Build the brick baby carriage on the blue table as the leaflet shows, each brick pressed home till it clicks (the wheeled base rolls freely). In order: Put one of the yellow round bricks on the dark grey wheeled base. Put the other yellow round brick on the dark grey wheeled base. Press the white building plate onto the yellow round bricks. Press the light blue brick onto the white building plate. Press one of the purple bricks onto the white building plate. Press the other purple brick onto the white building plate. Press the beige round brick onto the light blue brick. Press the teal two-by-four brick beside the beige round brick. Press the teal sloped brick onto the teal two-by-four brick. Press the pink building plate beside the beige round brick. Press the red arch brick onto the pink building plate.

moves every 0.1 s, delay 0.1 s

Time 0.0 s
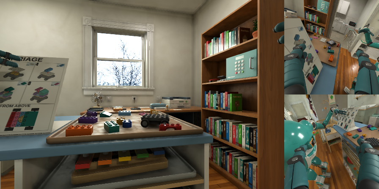C500 R562472287403522504507515599126t500425646i512574647m488574647e626510232 L407470332591519538541478412126t500575645i512426647m488426647e368510256 E514500

hold
R500496500 L500496499
R500488499501500500500e493496506 L500488499501500500500e502492502
R499478498e488489508 L499478498e503483502
R499471497502500499500e488480507 L499471498501500500500e503476501
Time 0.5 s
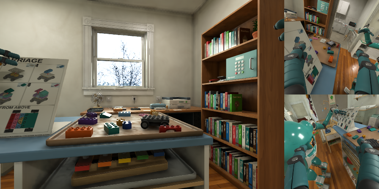C500 R561470287402522504507514599126t500425646i512574647m488574647e625512233 L407469332591519538541479411126t500575645i512426647m488426647e368511257 E514500

R500472498e490477504 L499471498501500500500e502475500
R500474499e491477501 L500474499e501475498
R500478499500500500500e490478499 L500479499e501477496
R500481500e490479497 L500482500e501477496
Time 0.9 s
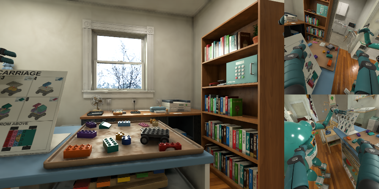C500 R561471284403523504507512599126t500425646i512574647m488574647e620515234 L407469329591518538541480411126t500575645i512426647m488426647e368512256 E514500

R500484502499500500500e489479496 L500484502e501478495
R500492503498500500500e488482493 L500492503498500500500e502480493
R501502504498500500500e490492494 L501503504e501489494
R501506504498500500500e496500497 L501506504498499500500
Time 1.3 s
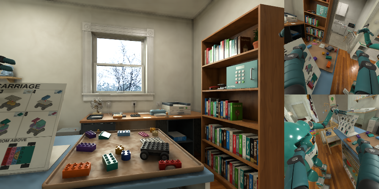C500 R561477284403522504507513599126t500425646i512574647m488574647e615519232 L407476329591518537541479411126t500575645i512426647m488426647e369515253 E514500

hold
hold
L499496498
E502502
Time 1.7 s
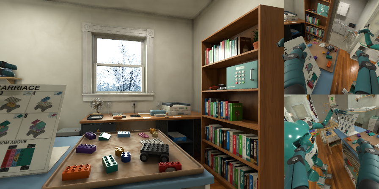C500 R561479285403522503507515599126t500425646i512574647m488574647e614519231 L407478330591519538542478412126t500575645i512426647m488426647e369515252 E514500

E515518
E536545
E555568
E560573
